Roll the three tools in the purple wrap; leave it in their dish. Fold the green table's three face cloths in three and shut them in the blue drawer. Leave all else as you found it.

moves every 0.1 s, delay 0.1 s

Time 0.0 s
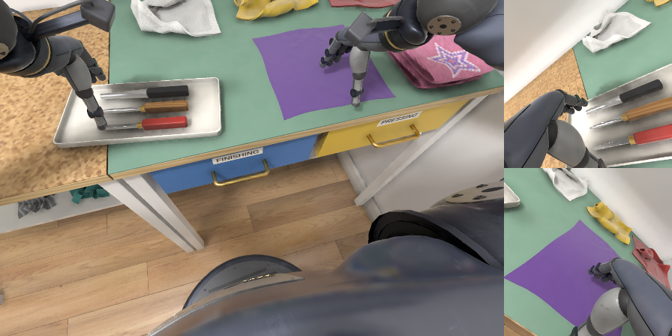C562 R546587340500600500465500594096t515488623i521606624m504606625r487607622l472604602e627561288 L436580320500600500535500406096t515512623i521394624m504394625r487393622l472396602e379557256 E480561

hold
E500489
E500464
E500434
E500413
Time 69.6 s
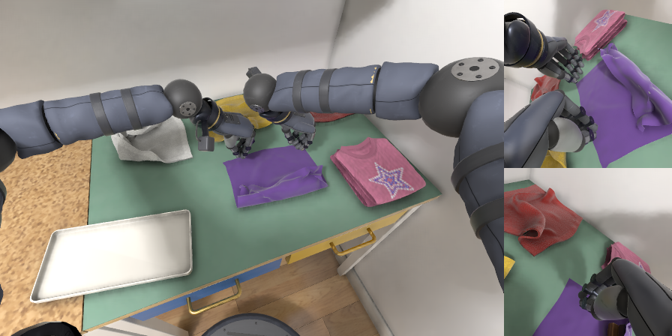C552 R529624363499600507594498533000t514543624i522552626m504550625r487551622l472553610e568550307 L494624350499600507406502467000t514457624i522448626m504450625r487449622l472447609e402567302 E505552

R502506504499500500500t500489500i501510501m500508500r499512501l497511501 L496506502498500499500t500511501i501488502m500488502r500488501l499492501
R502508505498500499500t500478500i500519500m499519502r500517501l500518500 L495507503t500522501i501483501m500483502r500483501l499484501
R501508505498500499500t500478500i500520499m500520500r500518500l501518499 L495507504498500500500t500522500i499482500m501483500r500482500l500484500
R501507505498500499500i499513499m501515500r501511499l502512499 L495507503498500500500i499487498m501488499l501489500
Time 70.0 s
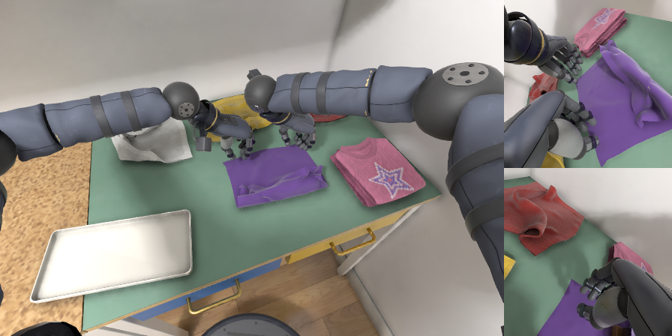C552 R530627365500600504594498533028t514524624i522569626m503567626r487568622l472570610e566552307 L492626351500600505406501467028t514476625i522432627m504434626r487432622l471432610e402569302 E505552

R501507504r500507499l501507499 L496507502498500499500m500492499r500493499l501491499
R501507503499500499500m500503500l500503500 L497507502t501501500i500498499
R501506503498500499500t501500501r500502500 L498507502498500499500
R501506503 L498507502
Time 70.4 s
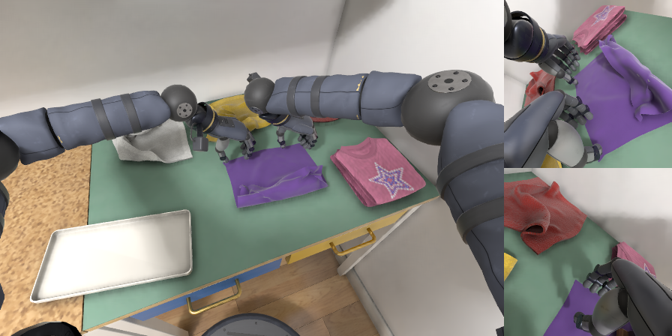C552 R531630366502600502594498533041t515519624i521575625m504574625r487575621l472577609e564555308 L491630352501600502406502467040t515481624i521426625m504426625r487425621l472424609e402571301 E505552

R500507503499500500500 L498506502499500500500
R500506503 L498506502
R500506502 L499506501
R500506501 L499506501
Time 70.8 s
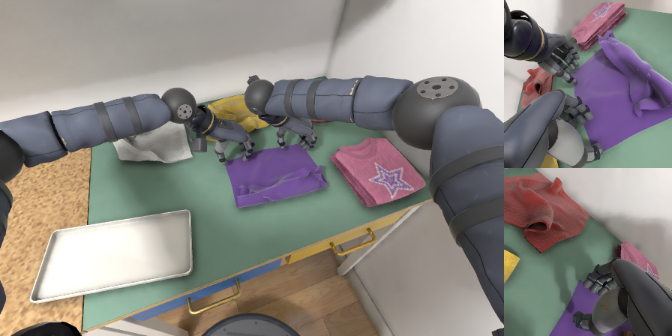C552 R531632367502600501594498533040t515519625i521575625m504574625r488575621l472577609e562557308 L490632353501600501406502467040t515481624i521426625m504426625r487425621l472423609e402572301 E505552

R500505500 L499505501
R500504500 L500504500
R500503500 L500504500
R500503500 L500503500
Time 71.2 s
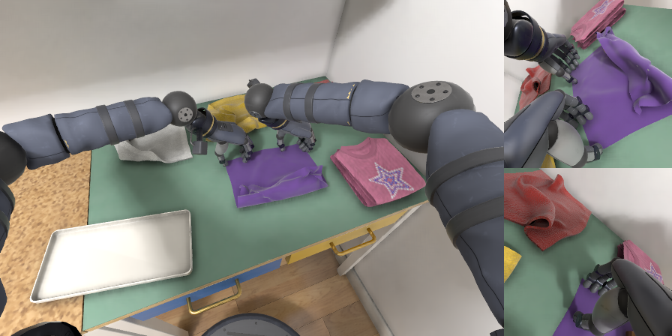C552 R531634368502600501594498533040t515519625i521575625m504574625r488575621l472577609e561558308 L490635353501600501406502467040t515481624i521426625m504426625r487425621l472423609e402573301 E505552

R500503500 L500502500
hold
L500501500
hold
Rt500500499
hold
L500499500
L501497500
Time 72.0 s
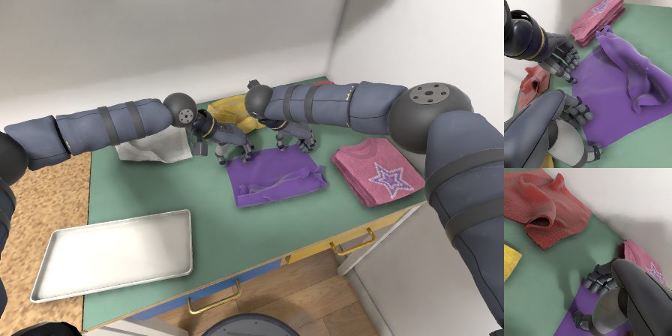C552 R531635368502600501594498533040t515519624i521575625m504574625r488575621l472577609e561558308 L490635353501600501406501467040t515480624i521426625m504426625r487425621l472423609e402573301 E505552

L502497501
L504498501
L504500501
L503500501
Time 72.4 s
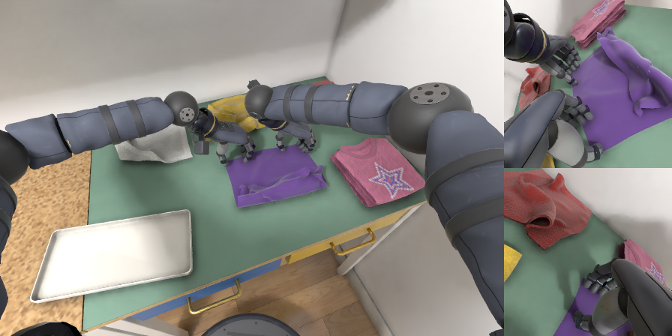C552 R531635368502600501594498533040t515519624i521575625m504574625r488575621l472577609e561558308 L491634353501600501406502467040t515480624i521426625m504426625r487425621l472423609e403573302 E505552

Rt499500501 L502502501
L501504501
L500503500
hold
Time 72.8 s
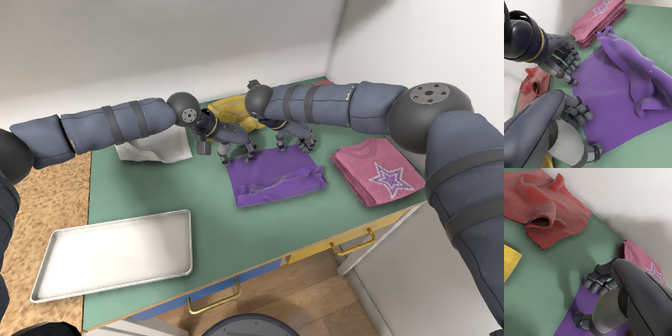C552 R531635368502600501594498533040t515519625i521575625m504574625r488575621l472577609e561558308 L491635354501600501406502467040t515481624i521426625m504426625r487425621l472423609e404574302 E505552

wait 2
R499501500t500506500i500495500m500495500r500495500l500496500 L501501500t500494500i500505500m500505500r500505500l500505500
R498501499 L502501501
R497501499t500506500i500494500m500495500r500495500l500495500 L503501501i500505500m500505500r500505500l500505500
R498501499t500506500i500494500m500495500r500495500l500495500 L504501501t500495500i500505500m500505500r500505500l500505500
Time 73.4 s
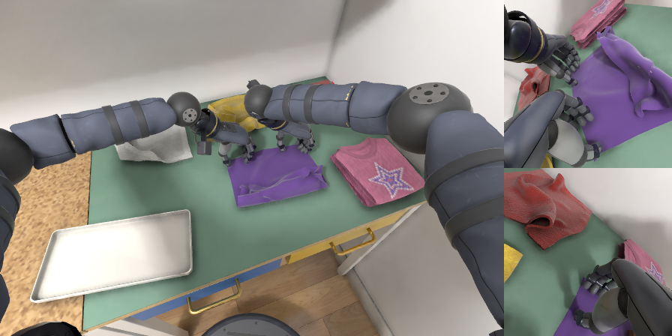C552 R530635367501600501594498533031t515524625i521570626m504570625r488570621l472573609e561558308 L492635354501600501406501467031t515476624i521430625m504430625r487430621l472428609e404574302 E505552

R498501500t500505500i500494500m500495500r500495500l500495500 L504501501t500496500i500505500m500505500r500505500l500505500
R498501499t500505500i500494500m500495500r500495500l500495500 L503501501t500496500i500505500m500505500r500505500l500505500
R497501499t500505500i500494500m500495500r500495500l500494500 L503501502t500495500i500506500m500505500r500505500l500505500
Rt500506500i500494500m500495500r500495500l500494500 L503501502t500495500i500506500m500506500r500505500l500505500
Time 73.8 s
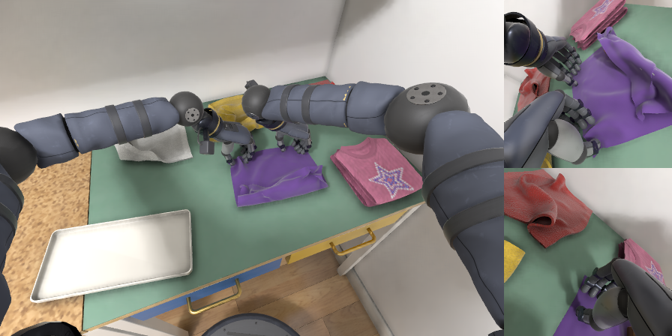C552 R529635367502600501594498533018t515530625i521563626m504564626r488564621l472567609e560558308 L493635354501600501406501467021t515472625i521437626m504436626r487436621l472434609e405574303 E505552

R498501500t500505500i500494500m500494500r500495500l501494500 L503501501t500495500i500506500m500506500r500505500l500505500
R498501499t500506500i500494500m500494500r500495500l501494500 L503501501t500495500i500506500m500506500r500505500l500505500
R497501499t500506500i500494500m500494500r500495500l500494500 L503501501t500495500i500506500m500506500r500505500l500505500
R498501499t500506500i500493500m500494500r500495500l500494500 L503501501t500494500i499506500m500506500r500505500l501505500
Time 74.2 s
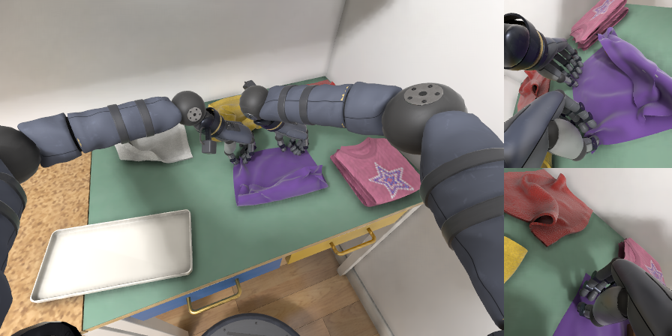C552 R528635367502600501594498533005t515536625i521555626m504556626r488558622l473559609e559559308 L494635354501600501406501467008t515466625i522444626m504443626r487442622l472440609e406574304 E505552

Rt500506500i500493499m500494500r500495500l500494500 L502501501t500494499i499507499m500506499r500505500l501505500
R500501500t500507499i500494498m500494499r500495500l500494500 Lt500494499i500507498m500506499r500505500l500505500
Rt500507499m500495499r500495500l500495500 Lt500494499m500506499r500505500l500505500
Rt501509497i499495498m500498499r500495500 Lt501492498i500506498m500502499r500505500l500505500
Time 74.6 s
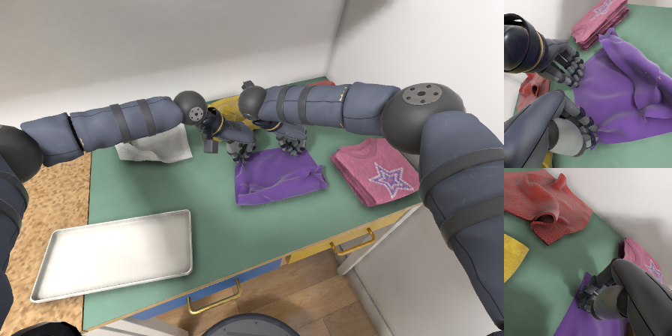C552 R527635366502600501594498533000t515540626i522550626m504550626r487552622l472552610e559559308 L495635355501600501406501467000t515463625i521449626m504449626r487448622l472446609e407574304 E505552

Rt503523490i498487495m501495497 Lt503478492i498513495m501505497
Rt505534482i497481491m501492495 Lt505466484i497520491m501508495
Rt505536480i497478490m501491495 Lt506464481i497522489m501509495
Lm501510495
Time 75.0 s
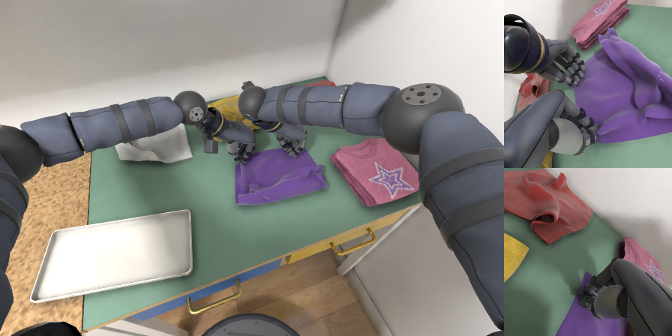C552 R527635366502600501594498533000t514546623i522550626m503548625r487547622l472549610e559559308 L495635355501600501406502467000t513459624i521450626m503451625r487453622l472451609e407574304 E505552

Li497522489
Ri497479490
Lt506477486m503508495
Lm503509495
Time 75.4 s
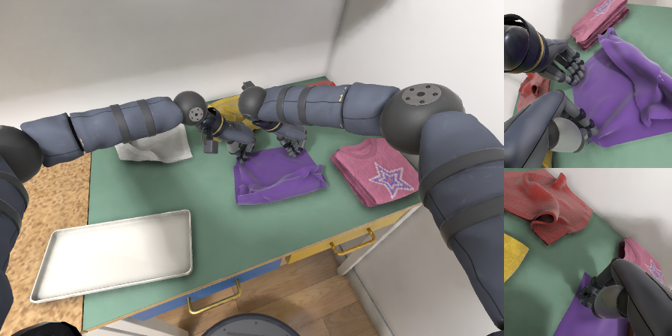C552 R527635366502600501594498533000t513548623i522548625m503548625r487547622l472549610e559559308 L495635355501600501406502467000t513449620i521455624m502452625r487453622l472451609e407574303 E505552

Rt507531482m502490495
hold
hold
Rt507531483 Lt504477486
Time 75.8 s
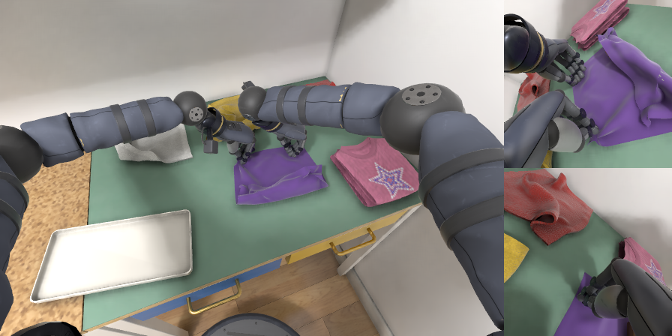C552 R527635366502600501594498533000t512549623i522548625m502548625r487547622l472549610e559559308 L495635355501600501406502467000t515449620i522454624m506452625r487453622l472451609e407574303 E505552

hold
hold
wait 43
R501499501t507528484i497483491m503492495r500501500l500501500 L500499500
R502498501t505510494i499499499m502502498r499507501l499505500 L500498500
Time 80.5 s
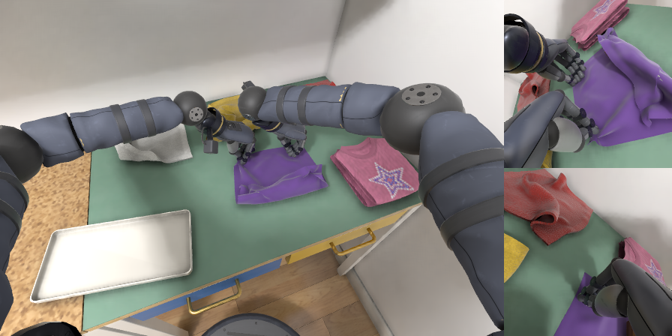C552 R527635366502600501594498533000t513550623i522548625m503549625r487547622l472549610e559559308 L495635355501600501406502467000t515449620i522454624m506452625r487453622l472451609e407574303 E505552

R503498502t503484501i500517502m500516500r499525502l498522501 L500497500
R502498502t502469503i500525501m500523500r499524500l500524500 L500497500
R502498502t502471503i499520500m499520501r501515499 L500497500
R502498501t500483501i499511499m501511500r501507498l501508499 L500497500e500496501
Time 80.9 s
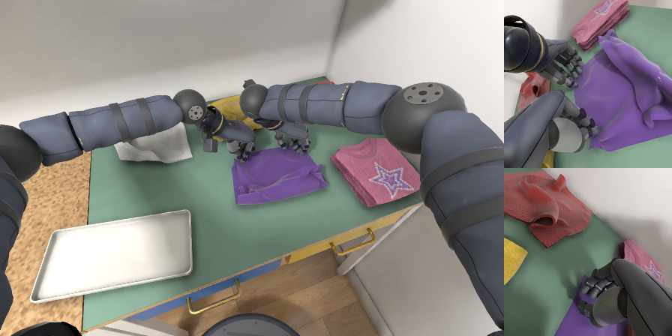C552 R528634367502600501594498533030t515525625i522571626m503571625r487571622l471573610e559558308 L495634355501600501406502467000t515449620i522454624m506452625r487453622l472451609e406574304 E505552

R503498501l501504499 L500497500e500496501
R503498502 L500497499e499497500
R503498502r500501500 L499497499
R502498502 L499497500
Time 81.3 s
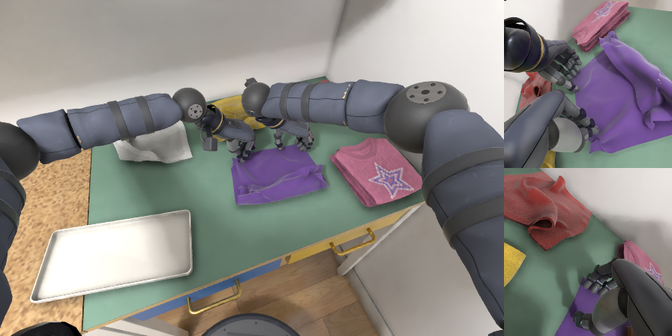C552 R529634368502600501594498533039t515520625i521574626m504574625r487575621l472577609e560558308 L495633354501600501406502467000t515449620i522454624m506452625r487453622l472451609e406572304 E505552

Lt503480489i497512493m498506496r500497500l500496500
Lt501488493i499508496m497503498
Lt500496497i499503499m498501499r500497500
Lt500505501i500498501m500499501
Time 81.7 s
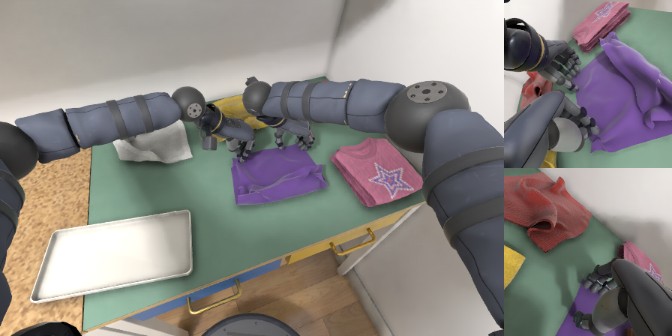C552 R529633368502600501594498533039t515519625i521574626m504574625r487575621l472577609e560558308 L495632354501600501406502467000t514447619i524455624m503451625r487450622l472447609e406572304 E505552

Lt499509502i499496501m500498501
Lt499515503i501492502m499493502r500493501l499494501
L499500500t498525503i502480504m499478504r500486501l498484501
L498500500t498533503i504469505m499473503r500476501l500478500
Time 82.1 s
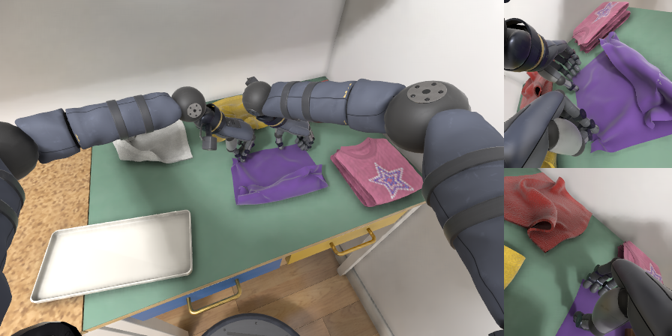C552 R529633368502600501594498533039t515519625i521574626m504574625r487575621l472577609e560558308 L494632355501600501406502467000t512458621i523449626m502443627r487442622l471440610e406572304 E505552

L498500500t500526502i502475503m500481500r501483499l501482499
L498500500t501512501i499485500m502491498r500489499l502491499
L498500500i498494498r500496499l501496499
L498500500t502501501i498495498m501499499
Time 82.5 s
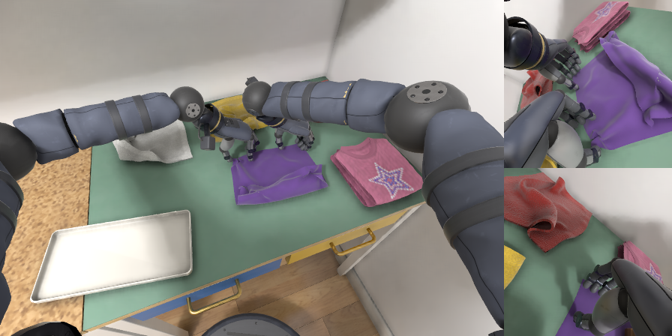C552 R529633368502600501594498533039t515519625i521574626m504574625r487575621l472577609e560558308 L493632355501600501406502467044t512483623i524425630m503423626r487424622l472423609e405572303 E505552

Li498495497
L499500500i499499498l500499500
L499500500t501499500
L498500500i499501499
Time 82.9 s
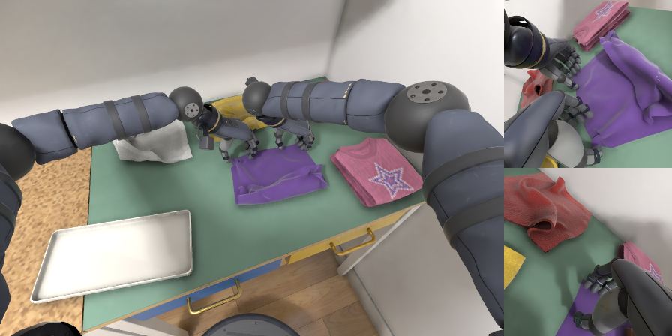C552 R529633368502600501594498533039t515519625i521574626m504574625r487575621l472577609e560558308 L493632355501600501406502467045t514484624i522423626m503424626r487423622l472421609e405572303 E505552

Lt501499501i499501499
L499501499
L499501499
hold
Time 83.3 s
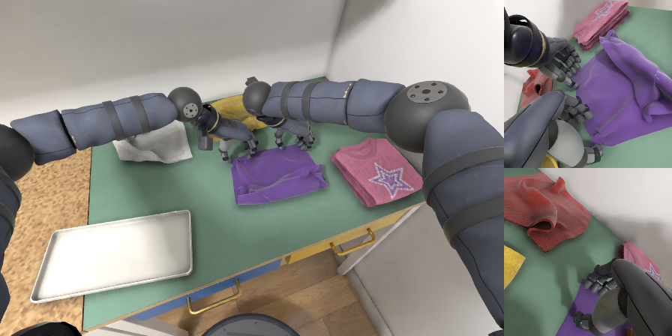C552 R529633368502600501594498533039t515519625i521574626m504574625r487575621l472577609e560558308 L492633355501600501406502467044t515483624i521424625m503424626r487423622l472421609e405572303 E505552

L499501500
L498501499
L498501499
L499501499
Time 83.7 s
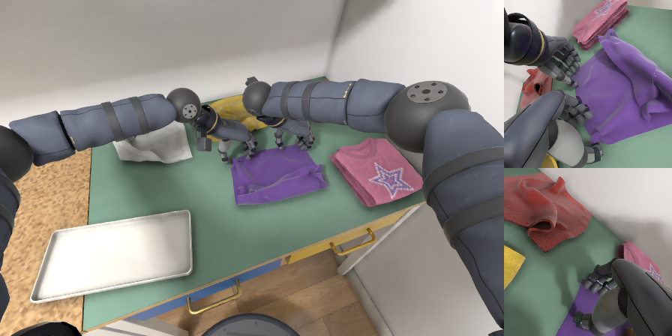C552 R529633368502600501594498533039t515519625i521574626m504574625r487575621l472577609e560558308 L492633354501600501406502467044t515483625i521424625m503424626r487423622l472421609e404573302 E505552

hold
L500501500
hold
hold
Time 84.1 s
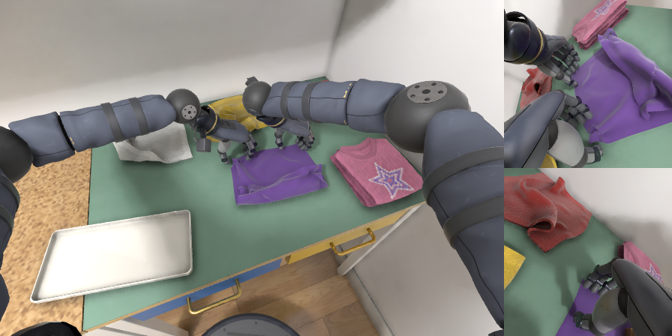C552 R529633368502600501594498533039t515519625i521574626m504574625r487575621l472577609e560558308 L492634354501600501406502467044t515483625i521424625m503424626r487423622l472421609e404573302 E505552

hold
L501501499
R500502500 L502501499
L502502500
R500502499 L502502500
R500502500 L502502499
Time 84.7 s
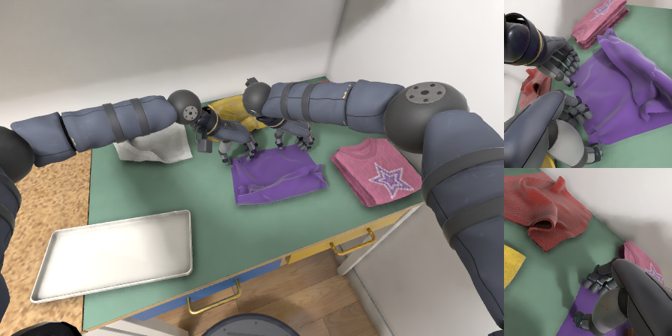C552 R529634368502600501594498533039t515519625i521574626m504574625r487575621l472577609e560558308 L492634354501600501406502467044t515483625i521424625m503424626r487423622l472421609e405573302 E505552

R501503500 L502502499
L502502500
R500502500 L502502500
R500502500 Lm501500499
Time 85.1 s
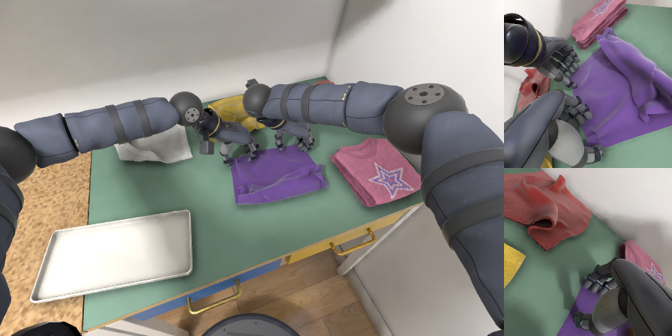C552 R530635368502600501594498533039t515519625i521574626m504574625r487575621l472577609e560559308 L493635354501600501406502467044t515483625i521424625m503424626r487423622l472421609e405574303 E505552

hold
hold
Rt500506500i500494500m500495500r500495500l500494500 Lt501494500i500505500m500506500r500505500l500506500
Rm500490500r500490500 Lt501489500m500510500
Rt500506500i500494500m500495500r500495500l500494500 Lt500494500i500505500m500504500r500505500l500505500
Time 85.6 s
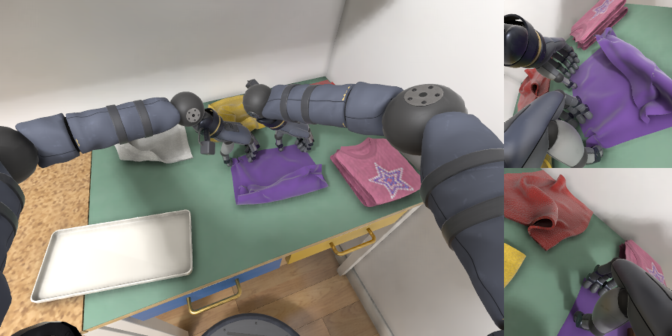C552 R530635369502600501594498533034t515522625i521571626m504571625r487572621l472573609e560559308 L493635354501600501406501467040t515482625i521427625m504427625r487426622l472424609e405574303 E505552

Rt500505500i500495500m500495500r500495500l500495500 Lt500494500i500505500m500504500r500505500l500505500
Rt500502499i500498499m500499500r500494500l500493500 Lt500498499i500501500m499500500r500507500l500507500
Rt500507499i500496499m500498500r500493500l500493500 Lt501493499i500502500m500502500r500506500
Rt501511497i500495498m500497499r500495500 Lt501488497i500504499m500503499r500505500l500504500
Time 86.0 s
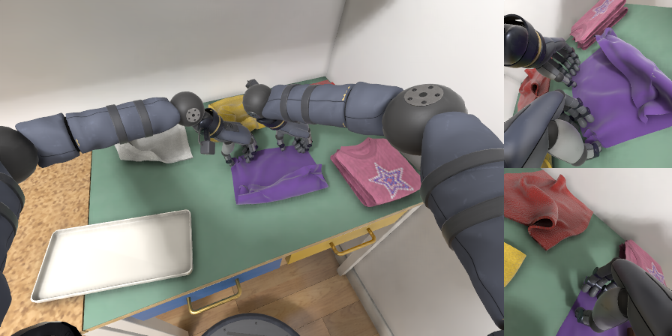C552 R530635368502600501594498533023t515527624i521565625m504565625r487563621l472565609e560559308 L493635354501600501406501467030t515476624i521431625m504432625r487433622l472432609e405574303 E505552

Ri500495499
Rl500499500 Li500504499m500503500r500502500l500502500
Rt499493502i500504502m500501501r500502500l500501500 Lt500497500
Rt499492503r500505500l500505500 Li500502500m500502500r500501500l500502500
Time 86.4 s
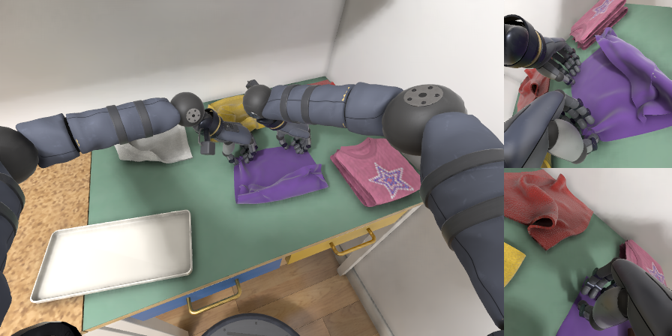C552 R530635368502600501594498533010t516537622i521560624m504563624r487560621l472562609e560559308 L493635354501600501406502467015t516465622i521436624m504435625r487437622l472435609e405574303 E505552

Rt499494502i500503501 Lr500502500
Rt500497501i500502500 Lt500501500r500503500l500502500
Lt499503501m500501500l500502500
Rt500497501 Lt499504501i500499500
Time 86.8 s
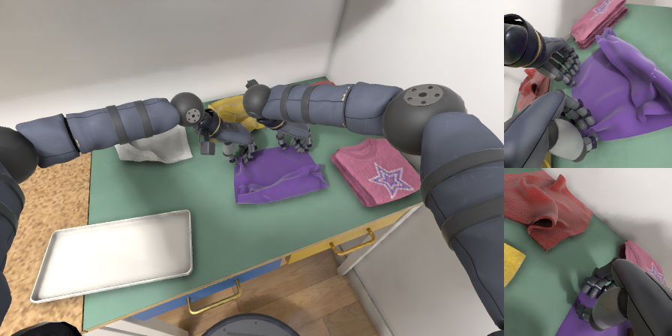C552 R530635368502600501594498533019t515530624i521565625m504564625r487565621l472567609e560559308 L493635354501600501406502467013t516465623i521437624m504437624r487440622l472438609e405574303 E505552

hold
Ri500499500 Lt500503501i500499501m500500501
Li500499501
R500499499500500499500t500498500
R500497499500500498500 Lr500501500l500501500
hold
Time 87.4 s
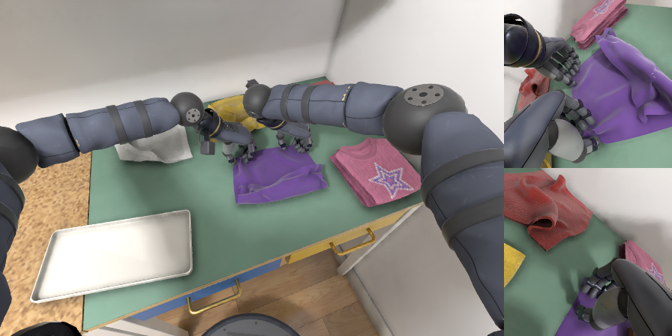C552 R530635368502600501594497533020t515528625i521564625m504564625r487565621l472567609e559559308 L493635354501600501406502467017t515469624i521436625m504437625r487441622l472439609e405574303 E505552

Rt500501500 Lr500501500
hold
hold
R500499499t500492500i500509500m500509500r500508500l500508500 Lt500496499i500503499m500502499
R499498498t500485500i500515500m500514500r501511500l500515500 Lt501489497i500506498m500503498
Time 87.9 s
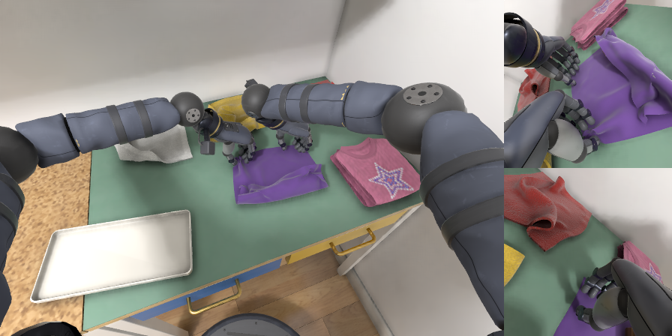C552 R530634368503600501594496533021t515529625i521564625m504564625r487565621l472567609e559558308 L493635354501600501406502467017t515469624i521436625m504438625r487442622l472439609e405574303 E505552

Ri500513500m500513500r500511500 Lt501483494i499509497m500505498
R500499499r500508500 Lt501485495i499507498l501501500
R499499499 Li500505499m500503500r500501500
Lm500502500l500501500
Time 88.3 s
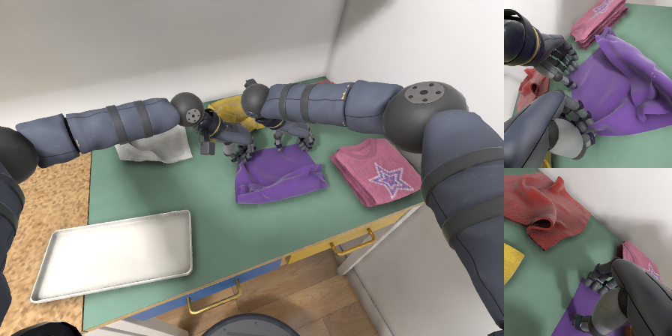C552 R529634367503600501594496533049t515515625i521579625m504579625r487578622l472582609e560558308 L493636354501600501406501467000t516456620i520441624m504442623r487442622l472440609e405574303 E505552

R499500499 Lt501493498i500507498m500503500r500502500l500502500
Lr500502500l500502500
R500500499 Li499508498m500504499r500502500l500502500
Lt501492497r500502500l500502500
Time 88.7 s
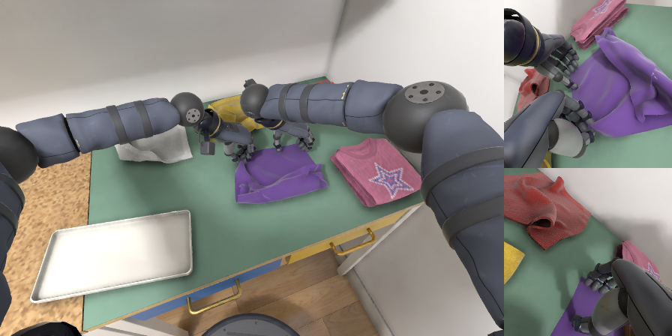C552 R529634367503600501594496533050t515514625i521579625m504579625r487579622l472582609e560558308 L493635354501600501406502467000t515455621i521441625m504443624r487445622l472443609e405574303 E505552

Lm500504499
Lt502491497i500509497r500502500l500502500
hold
Lt502490496m500504498
Li499510497r500501500
hold
Lm501503499
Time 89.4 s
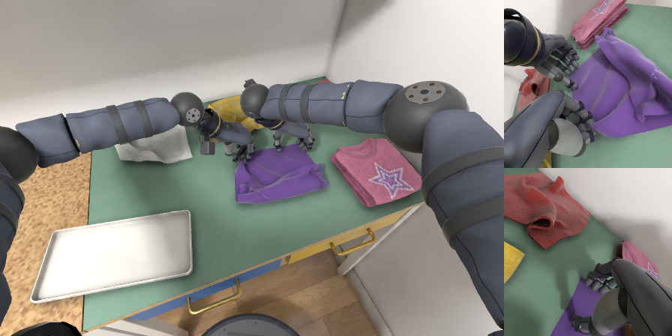C552 R529634367503600501594496533050t515514625i521579625m504579625r487579622l472582609e560558308 L493635354501600501406502467000t516455621i521442625m504446624r487447622l472445609e405574303 E505552

Ll500501500
Lt502490496
R500501500 Lm500502499
R500503500 Lr500501500
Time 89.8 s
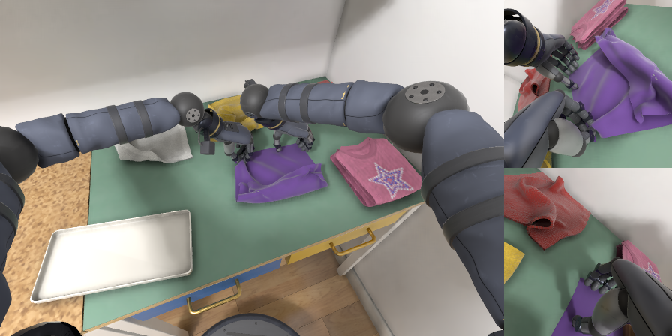C552 R529634367503600501594496533050t515514625i521579625m504579625r487579622l472582609e560558308 L493635354501600501406502467000t516455621i521442625m504446624r487447622l472446609e405574303 E505552

R500503500 Li499510496m500503499
R500503500
R500503500 Lt502489496
R500503500
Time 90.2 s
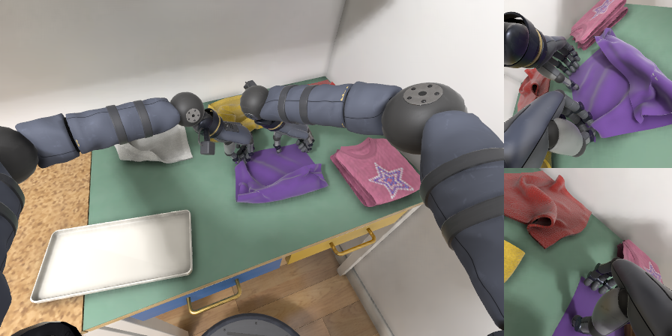C552 R529635367503600501594496533050t515514625i521579625m504579625r487579622l472582609e559559308 L493635354501600501406502467000t515455621i521442625m504447624r487448622l472446609e405574303 E505552

R500504500 Ll500501500
Li500511496
hold
Rt501500500
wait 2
R500503499500500500500
R501503499499500502500t501500500
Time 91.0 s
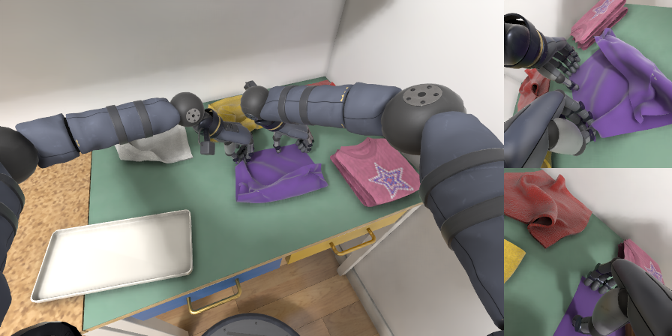C552 R529635367503600501594497533049t515514624i521579625m504579625r487579622l472582609e560559308 L493635354501600501406502467000t516454621i522442625m504448623r487448622l472447609e405574303 E505552

R501503500
hold
hold
Rt500505500i500495500m500495500r500495500l501494500
Rt500510500
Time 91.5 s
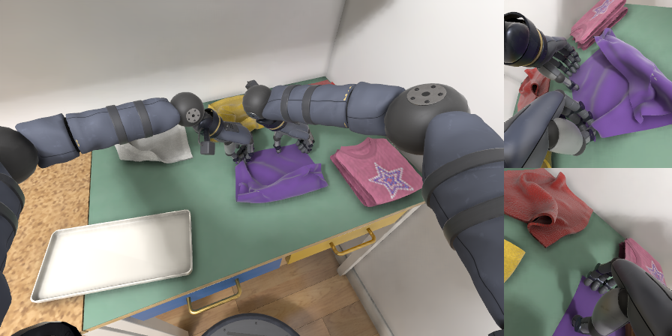C552 R529635367501600500594499533049t515514624i521579625m504579625r487579622l472582609e560559308 L493635354501600501406502467000t516454621i522442625m504448623r487448622l472447609e405574303 E505552

Rt500505500i500495500m500495500r500495500l500494500
Rt500504500i500495500m500495500r500495500l500495500
Rt500504500i500495500m500495500r500495500
hold
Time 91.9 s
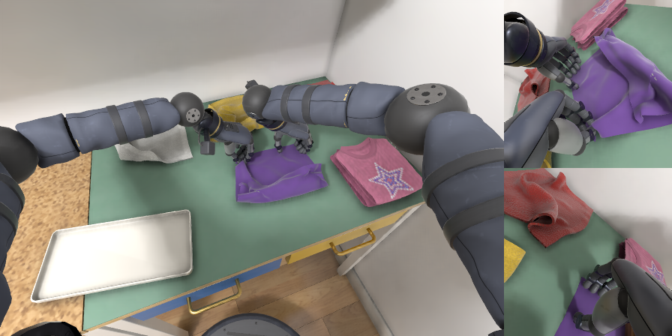C552 R529635367501600500594499533038t515519624i521572625m504572625r487572622l472573609e560559308 L493635354501600501406502467000t516454621i522442625m504448623r487448622l472447609e405574303 E505552

Rt500505500
Rt501505499i500498499r500495500l500495500
Rt501513498i500494499m500497499r500494500l500493500
Rt502520495i500490498m500494498r500495500
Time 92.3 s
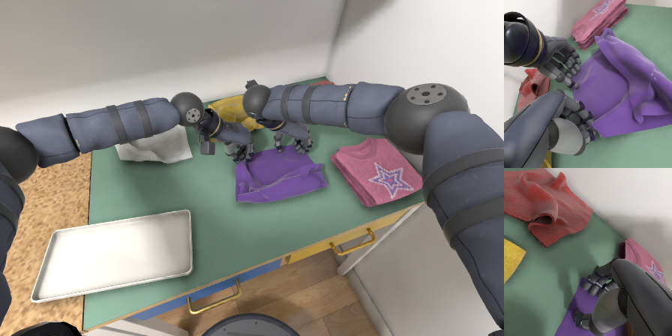C552 R529635367501600500594499533034t515520625i521569625m504569625r487569622l473571609e560559308 L493635354501600501406502467000t516454621i522442625m504448623r487448622l472447609e405574303 E505552

Rt501519495i500491498r500497500l500497500
Rt501509498i500495499m500496500r500497500l500497500
Rt499487504i500510502m500505502r500506500l500506500
Ri500514503m500507502l500507500
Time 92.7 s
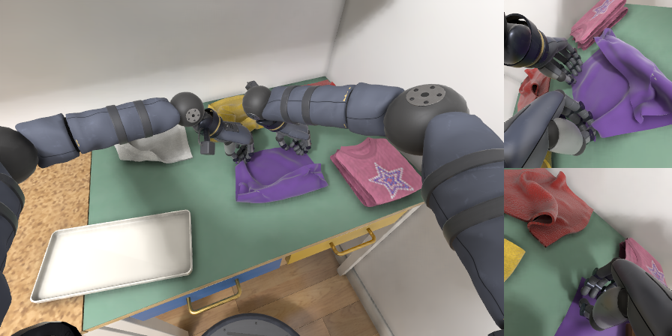C552 R529636367501600500594499533006t516540620i521559623m504563624r487563622l472565609e560559308 L493635354501600501406502467000t516454621i522442625m504448623r487448622l472447609e405574303 E505552

Ri500514502m500508501
Rt499492501i500509501m500504501
Rt499492501i500506501m500501500
R500500500m500499500
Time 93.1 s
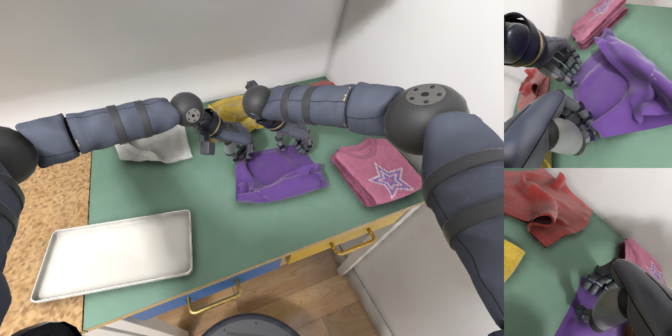C552 R529635367501600501594499533028t515528624i521572625m504570625r487570622l472571609e560559308 L493635354501600501406502467000t516454621i522442625m504448623r487448622l472447609e405574303 E505552

Rt500493501i500503501
hold
Rt500498500i501500500
hold
Ri500499500
Rt500501500i500499500
